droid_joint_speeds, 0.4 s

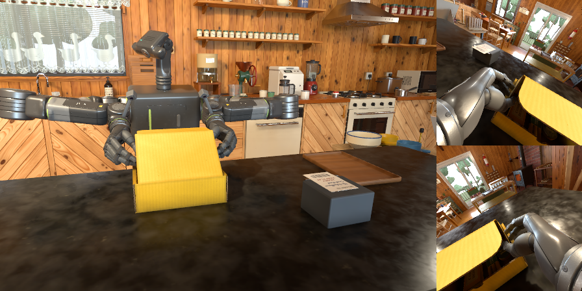R joints 118 53 -105 137 28 -78 160, 528 -141 103, 64 57 -52, 69 -72 6, 12, tips 17 36 124, 25 69 127, 6 59 125, -10 41 62, -22 40 56. L joints 107 42 -93 132 27 -84 157, 535 71 104, 60 -61 -52, -74 -67 -6, 12, tips 16 -34 124, 25 -66 127, 6 -57 124, -10 -41 63, -21 -40 57. Torso joints 177. Base. Camera 1322 -164 353, -92 29 -27, 30 95 1

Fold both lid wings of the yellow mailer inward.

[-0.17, 0.03, 0.08, 0.01, -0.13, -0.01, -0.03, 1.00, 0.002, 0.012, -0.004, -0.002, -0.006, -0.001, -0.002, -0.005, -0.002, -0.002, 0.000, -0.006, 0.002, 0.001, -0.006, -0.11, 0.02, 0.03, 0.01, -0.12, 0.01, -0.03, 1.00, 0.002, -0.011, -0.005, 0.000, 0.006, -0.003, 0.000, 0.005, -0.003, 0.000, 0.000, -0.007, -0.001, -0.003, -0.007, -0.004, 0.000, 0.000, 0.000]
